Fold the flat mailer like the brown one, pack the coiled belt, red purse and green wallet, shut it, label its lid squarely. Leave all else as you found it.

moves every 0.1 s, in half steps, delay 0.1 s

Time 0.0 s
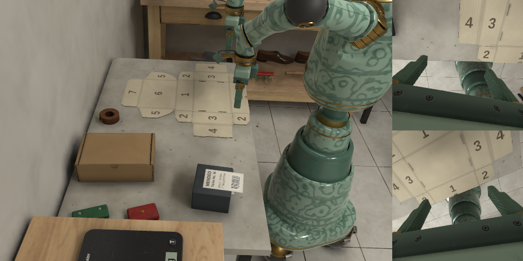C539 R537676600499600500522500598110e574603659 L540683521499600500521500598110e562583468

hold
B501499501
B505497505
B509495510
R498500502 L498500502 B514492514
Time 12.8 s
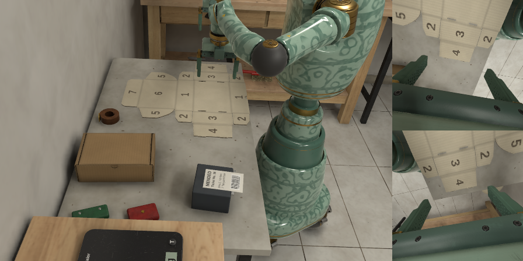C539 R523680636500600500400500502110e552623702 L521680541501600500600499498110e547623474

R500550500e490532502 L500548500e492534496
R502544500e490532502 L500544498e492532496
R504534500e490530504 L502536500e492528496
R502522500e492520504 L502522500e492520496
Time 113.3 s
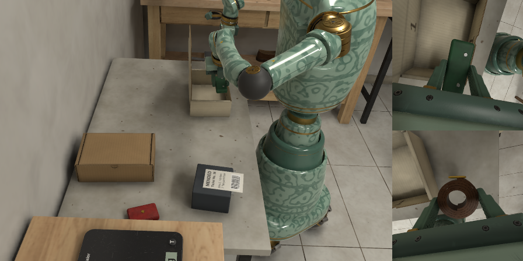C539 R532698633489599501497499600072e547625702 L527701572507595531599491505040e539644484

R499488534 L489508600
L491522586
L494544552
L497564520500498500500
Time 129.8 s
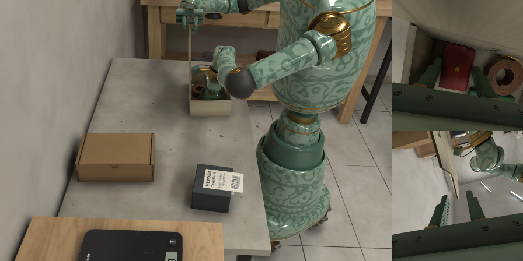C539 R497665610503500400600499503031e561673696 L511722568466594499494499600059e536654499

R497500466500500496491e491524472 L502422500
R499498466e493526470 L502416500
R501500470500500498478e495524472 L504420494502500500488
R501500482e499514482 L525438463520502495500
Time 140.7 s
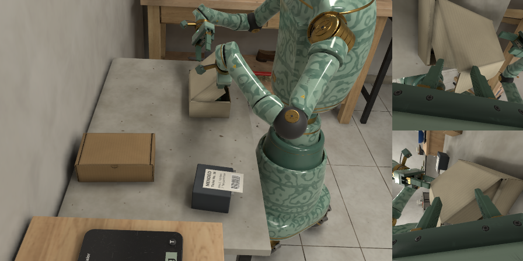C539 R510691602502539408448579533064e570689685 L526688555498582557496443582052e565664467

R469548421494446514519 L498484500431504482494e383402582
R489542424492454500500 L500488502447504474500
R504532434490464492500 L504488504467504469500
R514518456490478488500 L516476507487504468500
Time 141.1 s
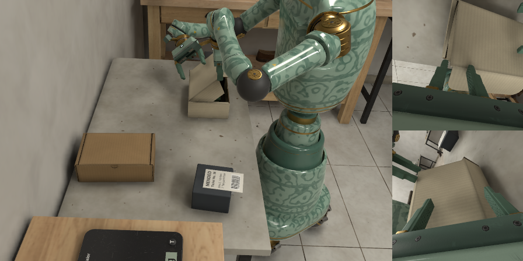C539 R503701584536535414429571499097e548685659 L525685556514599508494493600036e538641485

R513506480490488486496 L533464517501500466494
R508502496494496490500 L564464546513494464500e491498516
R504502500498500496500 L586472571519492465490e491524522
R502500500500502498500 L581492575515494478500
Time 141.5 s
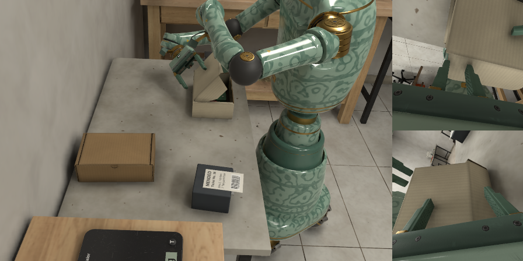C539 R505703580546526415436576489097e546684655 L535678563538592512491491599020e535639490

L568512566
L546530552
L527538535
L511524516
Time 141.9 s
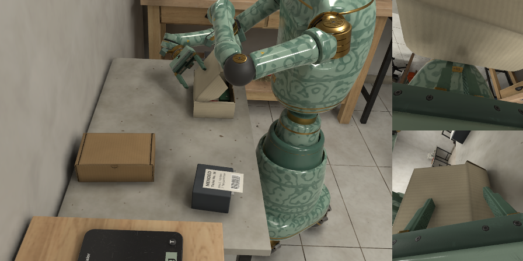C539 R505703580546526415436576489093e546685655 L548682576544588516488488599020e533645498

hold
hold
R502500500498500498500 L500496500500500496500
R506500502496508488500 L490482498499504478500
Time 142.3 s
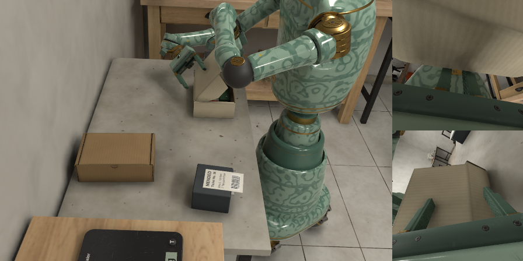C539 R505703580546526415437577489093e546685655 L548684577544588516488488599020e533646498

R508500504493514480494 L482472495499506464500e496494512
R510500504493512480500 L488492498501504478500
R510500500494508486496 L500524500502502504500
R510502498498502498500 L506546498501500522500
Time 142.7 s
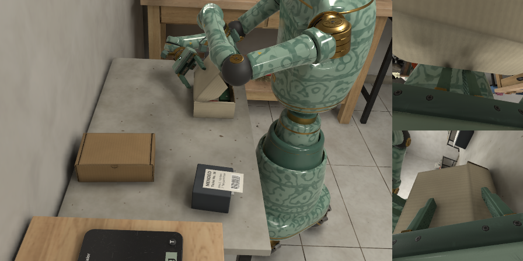C539 R506703581541516410447584490083e551688657 L546682577558580515489489599020e533647500

R508502500502496508500 L506554498499500528500
R508502500506492514500 L500558500499500532500
R508502500507492518500 L492560500501500534500
R510502498507492520500 L486556498501500534500e516540495
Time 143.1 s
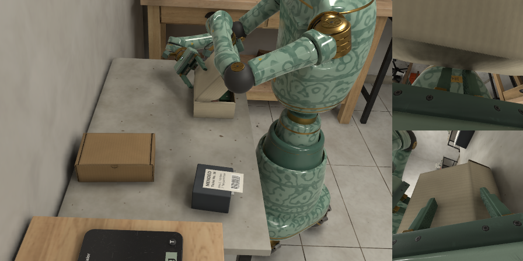C539 R507703581543520412442581490083e550688658 L547694577540591515492487599020e536654498

R510504498507492522503 L480552497499500534500
R510506498507492522500 L476544499499500532500
R512506498507492522500 L476538499501500530500
R512506498507494522500 L480530497501500526500
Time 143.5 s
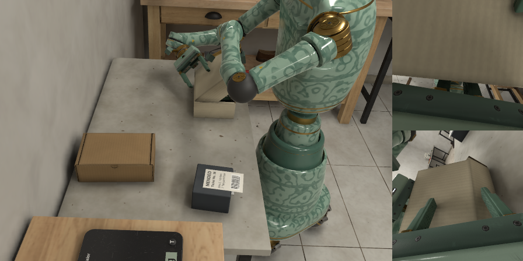C539 R509704581544531416431571491086e550687659 L542705576516598514496487599020e539661498

R512508498507494520503 L486520498499500522500
R510510500509492520500 L490510498499500516500
R510514500509492522500 L496500498502500510500
R512518498511492528500 L500494494500500506500
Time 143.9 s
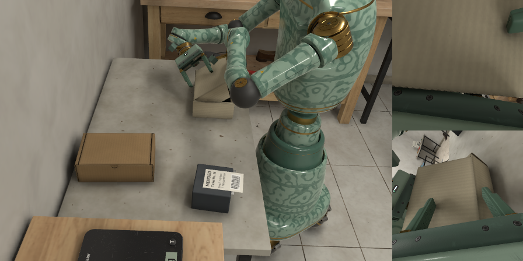C539 R510704581542542419422561491089e550687660 L541710576502599514498486599020e540664497

R514520496513492532500 L504490494
R512518496513492536500 L508490496500500500500
R510520498513492538496e518514499 L512488496
R508522498513494538500 L515478480
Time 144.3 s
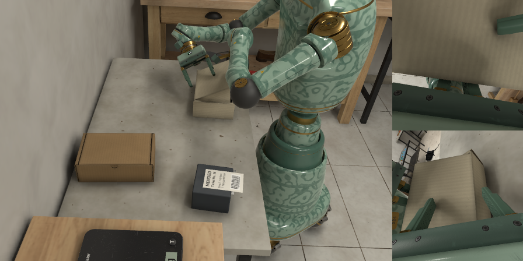C539 R512706580535556425410543490089e552689661 L543709575500599514499486599020e540662496

R506524498511496538500 L509468458500500502500e507478462
R504520498507498536500 L488476428494512510500e520478443
R502512498503500534500 L465490403485524518504e533478427
R502510500503500522500 L454498394481530521500
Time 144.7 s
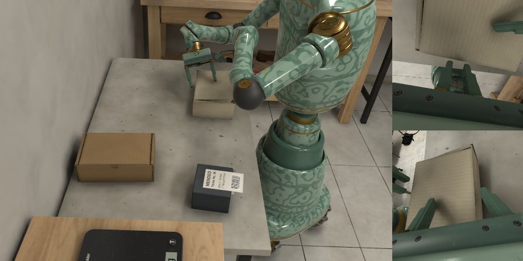C539 R513709580520568429402519490086e557692661 L542704563495599511506490599020e545658484

L452502394481530521500
L450500394481530521500
L450500392481530523503
L452500392483530523500
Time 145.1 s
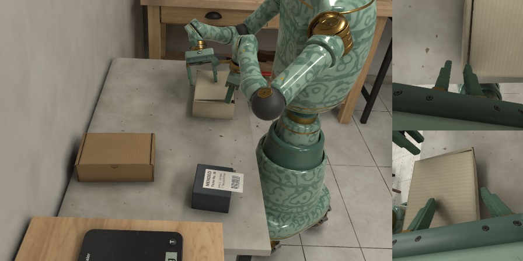C539 R513708580517568429402515490086e558692662 L531704539479598500529506596027e558655467

L452498394481530523500
L453496398479532525500
L457496402479534527500
L467494413479536527500
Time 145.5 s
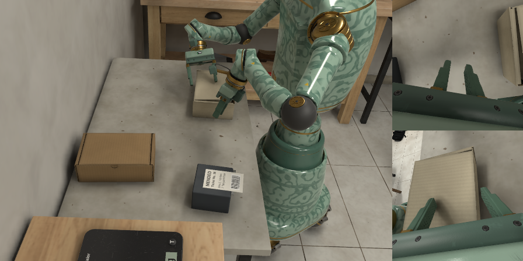C539 R513708580518568429402515490086e558692662 L521704516460592493548527583027e577649454

L475490423479538529503
L482490433479538529500
L486488441479538529500
L488486446479538529500
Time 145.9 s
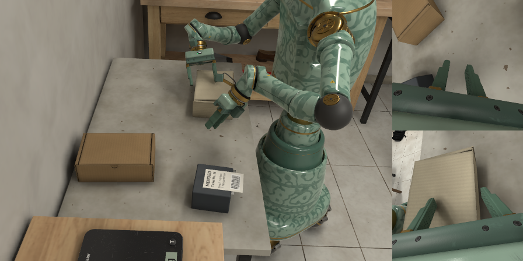C539 R513708580518568429402515490086e558692662 L516701499439579494561551560030e594639447

L492486450479536529500
L494486454479536529500
L494486456479538529500
L494484456479538531500
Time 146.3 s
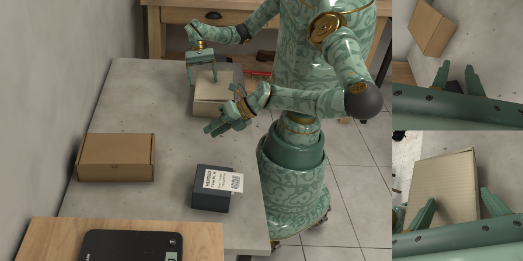C539 R513708580518568429402515490086e558692662 L515698488423564502561573531030e606628446

L495484458481536531500
L497486464483532525500
L497488472485528520500e526504503
L497488476485526520500
